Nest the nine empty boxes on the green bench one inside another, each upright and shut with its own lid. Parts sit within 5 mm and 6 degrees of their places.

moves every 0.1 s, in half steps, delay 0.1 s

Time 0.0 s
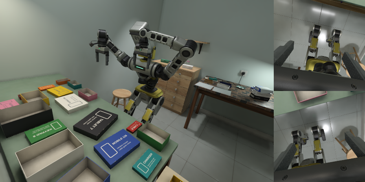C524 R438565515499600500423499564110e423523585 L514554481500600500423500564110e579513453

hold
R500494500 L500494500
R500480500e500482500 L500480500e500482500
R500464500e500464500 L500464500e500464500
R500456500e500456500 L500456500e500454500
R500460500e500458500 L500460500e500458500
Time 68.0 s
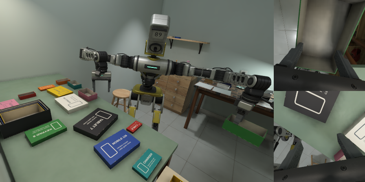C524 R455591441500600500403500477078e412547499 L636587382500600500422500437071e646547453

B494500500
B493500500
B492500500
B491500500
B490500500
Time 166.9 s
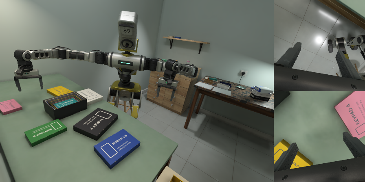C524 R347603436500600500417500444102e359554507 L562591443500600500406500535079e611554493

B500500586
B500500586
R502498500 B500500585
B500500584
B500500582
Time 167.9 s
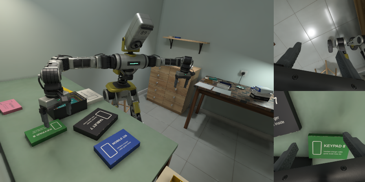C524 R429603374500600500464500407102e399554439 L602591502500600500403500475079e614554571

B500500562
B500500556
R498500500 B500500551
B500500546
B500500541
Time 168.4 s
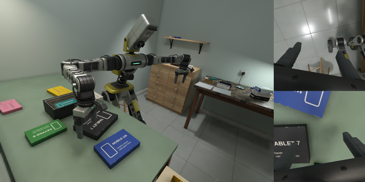C524 R463603365500600500484500401102e420554423 L606591526500600500410500456079e604554596

B500500534
R498500500 L500500498 B500500528
B500500521
B500500515
R498500500 L500500498 B500500508
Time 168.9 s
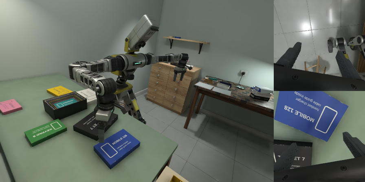C524 R480603364500600500494500400102e431554417 L607591538500600500415500447079e597554607

B498500503
B489500500
B476500500
B463500500
B452500501
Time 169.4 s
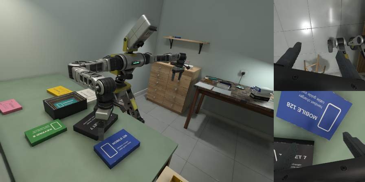C524 R475603368500600500494500400102e428554420 L601592542500600501415500447079e593554610

B444500501
B439500501
B436500500
B437500500
B440500500
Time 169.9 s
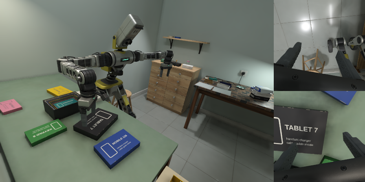C524 R451603387500600500494500400102e405554438 L577591562500600500415500447079e570554629

B447500501
B456500501
B467500500
B480500500
B493500499
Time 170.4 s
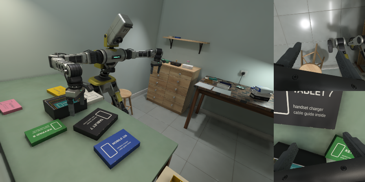C524 R431603403500600500494500400102e382554455 L557591577500600500415500447079e547554646

R502502498500500500500 L502502500500500500500 B500500491
B501500478
R496500500 L500500498 B500500462
B500500449
R498502500 L500500496 B500500439
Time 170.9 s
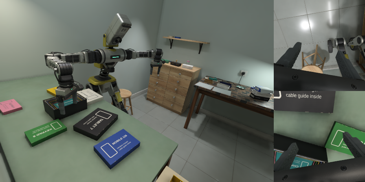C524 R413603404500600500484500401102e370554462 L557591565500600500410500456079e554554635

B499500432
R498500500 B499500427
B500500426
B500500429
R500500500 B500500435
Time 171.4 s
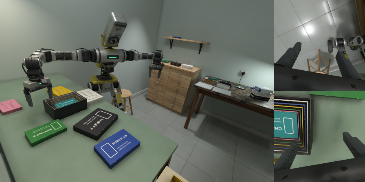C524 R369603416500600500459500409102e343554484 L550591534500600500402500481079e566554602

B500500445
R502500500 B500500457
B500500470
L502500502 B500500485
R504500498 L502500504
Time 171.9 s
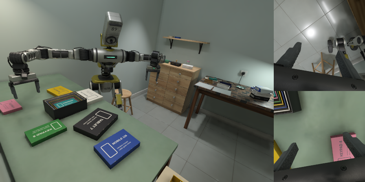C524 R347603428500600500446500416102e331554498 L543591518500600500400500495079e568554583

hold
hold
hold
R480500484
R456500467500502500500
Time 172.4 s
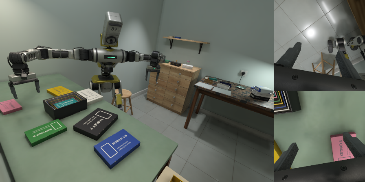C524 R347603426500600500446500416102e332554497 L543591519500600500400500495079e568554584

R429500464500504500500
R410500472500504500500
R399500498500504500500
R400502522498504500500
R402500544498504502500
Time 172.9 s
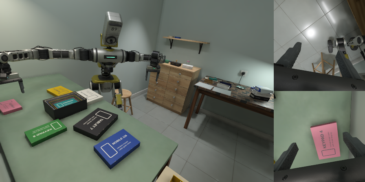C524 R324603423501600500443500418102e334554495 L543591519500600500400500495079e568554584

R412500553
R429500549500502500500
R448500536500502500500
R472500519
R491500507
